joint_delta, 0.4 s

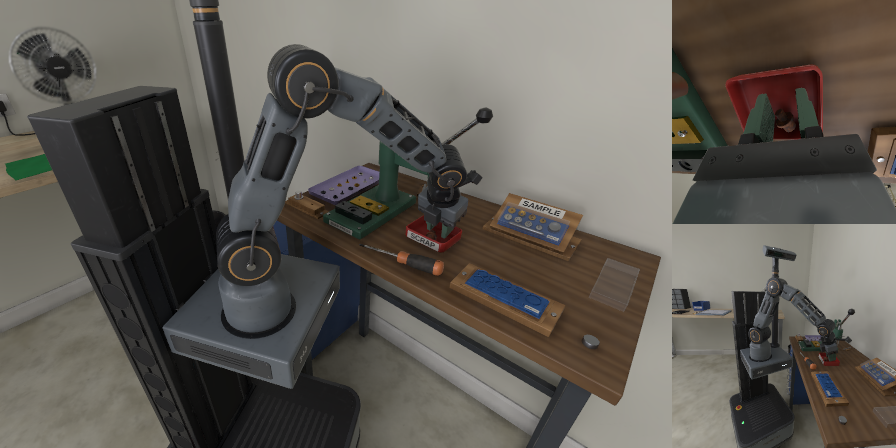R joints -35 17 113 23 39 -44, 402 299 878, 5 34 -94, 89 -44 -11, 30. Torso joints 385. Base. Camera 400 -472 1345, -27 80 -53, 95 32 -1

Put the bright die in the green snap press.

R506480498491522507500 B500500500
